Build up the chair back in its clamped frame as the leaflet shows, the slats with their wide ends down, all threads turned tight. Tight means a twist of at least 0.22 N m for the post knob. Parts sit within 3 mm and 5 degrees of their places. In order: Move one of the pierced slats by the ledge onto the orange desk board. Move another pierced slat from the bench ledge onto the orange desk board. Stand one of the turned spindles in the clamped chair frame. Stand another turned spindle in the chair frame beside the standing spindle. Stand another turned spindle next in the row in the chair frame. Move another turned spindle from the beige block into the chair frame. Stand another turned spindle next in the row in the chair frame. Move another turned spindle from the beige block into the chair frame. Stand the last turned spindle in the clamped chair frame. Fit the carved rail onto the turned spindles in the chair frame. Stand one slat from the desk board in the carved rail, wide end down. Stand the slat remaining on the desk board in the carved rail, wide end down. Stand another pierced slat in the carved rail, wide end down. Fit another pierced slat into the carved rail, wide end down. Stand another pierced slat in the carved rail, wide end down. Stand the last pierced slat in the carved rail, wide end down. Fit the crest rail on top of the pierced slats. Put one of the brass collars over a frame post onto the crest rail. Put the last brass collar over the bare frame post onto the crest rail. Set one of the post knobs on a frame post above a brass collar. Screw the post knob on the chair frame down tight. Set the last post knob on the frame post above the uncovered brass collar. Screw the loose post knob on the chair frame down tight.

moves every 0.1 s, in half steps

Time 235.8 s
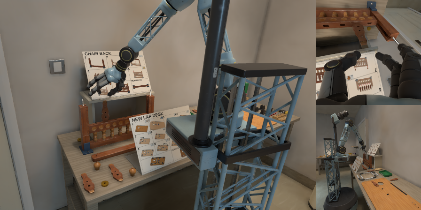C520 R425597542449584520427471438042t500466676i530591678m500531678r470590678e541458500

R500506500522458476500
R501508498522458476500
R500508500519458477500
R499508497519456477500
R500508500517456476500
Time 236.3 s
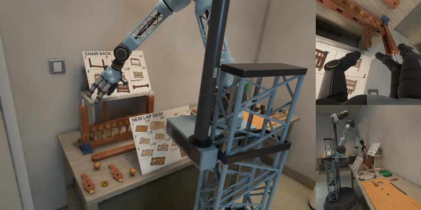C520 R425599542461590519456499410042t500466676i530591678m500531678r470590678e538460505

R501510498515456476500
R498508499515454478500
R499508497514454479500
R500508500512454479500
R499508497510454478500
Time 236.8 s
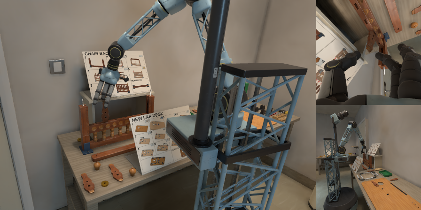C520 R426602541473595517500517401042t500466676i530591678m500531678r470590678e535464513

R497510501510454478500
R500510500510456478500
R501508498507458481500
R501506498506462483500
R500504500504468484500
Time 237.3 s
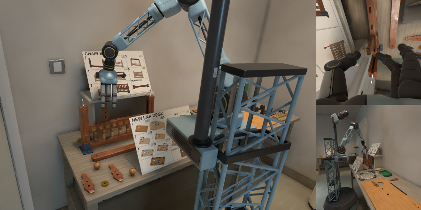C520 R426604541485598516541521411042t500466676i530591678m500531678r470590678e531468520

R499504497502472488500
R498504499501478492500
R500504500503484492500
R500502500501492496500
hold
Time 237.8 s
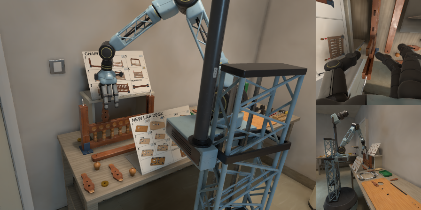C520 R425605541489598515556518419042t500466676i530591678m500531678r470590678e529471524

R502500501500500500500
R500500500
R498502499
R502518501
R502536501
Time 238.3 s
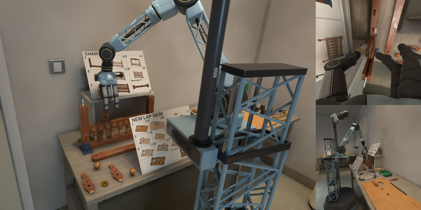C520 R426608541489598515556518419042t500466676i530591678m500531678r470590678e529472524

R501542498
R501536498
R503520499
hold
hold
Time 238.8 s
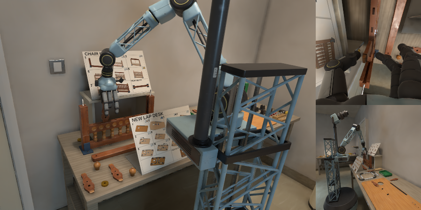C520 R426614541489598515556518419042t500466676i530591678m500531678r470590678e525474526

hold
hold
Rt500514500m500493502
Rm500485496
Rm500485496
Rm500485495
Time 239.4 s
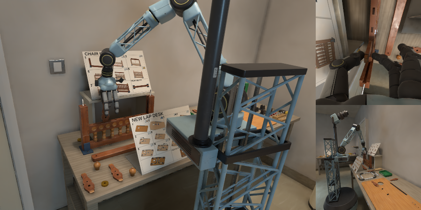C520 R426614541489598515556518419016t500478676i530591678m500517675r470590678e525474526

Rm500486494
Rm500486494
Rm500486493
Rt500502499m500487493
Rt500504499m500487493
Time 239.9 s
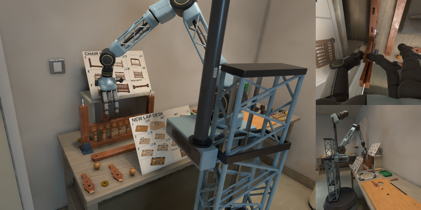C520 R426614541489598515556518419007t500476677i530591678m500506671r470590678e525474526

Rt500508497m500487492
Rt500511496m500487492
Rt500514495
R502498501
R500484500
R497470497
R480472484
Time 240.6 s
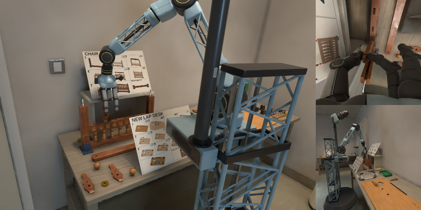C520 R425610540489598515556519419005t500477676i530591678m500506670r470590678e527473525

R463482474
R452494468
R456500469501500498500
R465502474
R473504480
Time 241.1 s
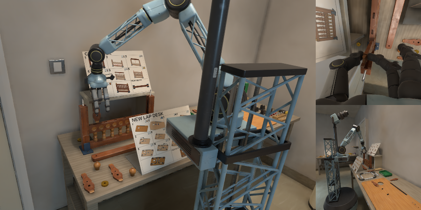C520 R414609532490598515556518419005t500477676i530591678m500506670r470590678e519476523

R484502490
hold
hold
R502498501
hold
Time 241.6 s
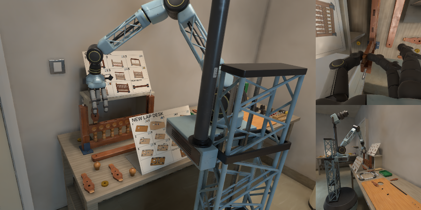C520 R413609532490598515556518419005t500477676i530591678m500506670r470590678e518477523

R500500500502500505500
R499502502504500506500
R502504501505500504500
R500506500
R500508500
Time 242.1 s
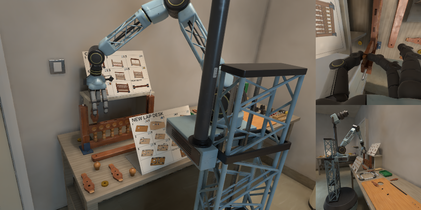C520 R412610532487598518556522420005t500477676i530591678m500506670r470590678e518476521

R500508500
R500508500
R500508500
R502508501
R502508501
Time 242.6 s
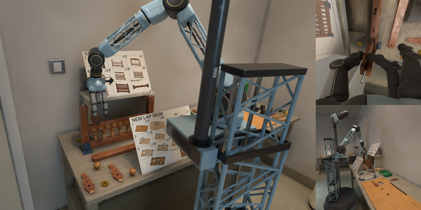C520 R413613532487598518556522420005t500477676i530591678m500506670r470590678e517477522

R500510500
R500510500
R500510500
R500510500
Rt500503499
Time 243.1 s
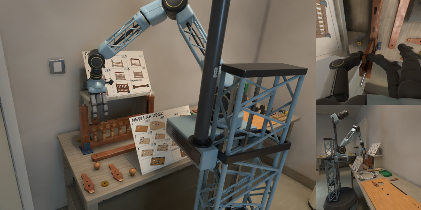C520 R412615532487597518556523420005t500477676i530591678m500505669r470590678e516478522

R500498500t500505499
Rt500508498
Rt500513497
R502500501t500517495
Rt500521493
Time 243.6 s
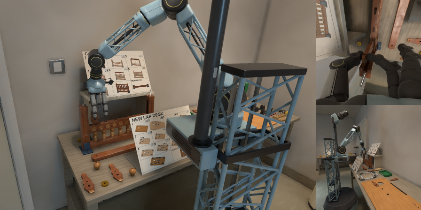C520 R412614532487597518556522420005t500476677i530591678m500505669r470590678e516478522

hold
Rt500501499m500492496
Rt500498500m500497499
Rt500498500m500499499
Rt500499500
Rm500501500
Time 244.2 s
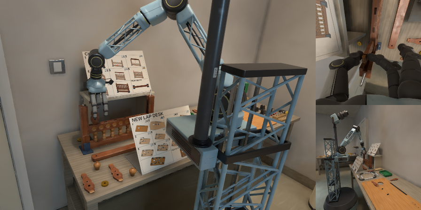C520 R412614532487598518556522420009t500474677i530591678m500506669r470590678e516478522

Rt500499500m500501500
R501492498t500498501m500503500
R501470498t500498501
R511456504499502502500
R535462515497512503500t500489500i500516492m500503496r500517492
R563480525496522505500t500484499i500525486m500505494r500517491
